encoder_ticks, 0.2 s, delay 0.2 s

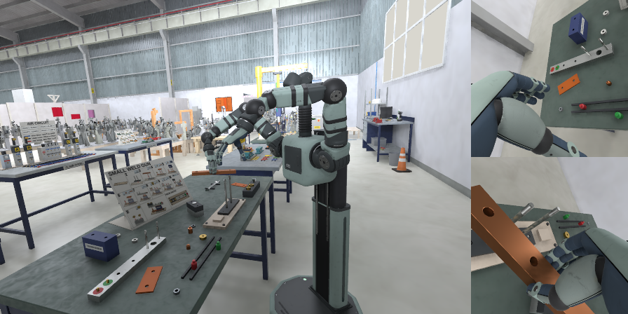R joints 155 29 -8 100 -25 -54 -81, 463 -261 192, 0 0 -100, 14 99 0, 26, tips 12 20 104, 15 58 105, 3 58 105, -11 58 102. L joints 166 20 30 99 42 -30 -18, 523 192 339, 0 0 -100, -100 0 0, 81, tips 13 10 103, 18 -89 104, 3 -89 105, -11 -90 102. Torso joints 720. Base. Camera 822 1005 518, -35 -92 -19, -93 37 -6
3811,2374,1956,3183,1762,1431,1123,26,12,20,104,15,58,105,3,58,105,-11,58,102,3942,2280,2389,3177,2523,1709,1842,81,13,10,103,18,-89,104,3,-89,105,-11,-90,102,720,0,0,2048

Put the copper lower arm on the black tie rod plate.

3768,2332,2056,3127,1709,1321,1102,11,15,58,86,17,34,96,4,46,101,-11,53,101,3943,2282,2389,3179,2523,1710,1842,81,13,10,103,18,-89,104,3,-89,105,-11,-90,102,721,0,0,2048
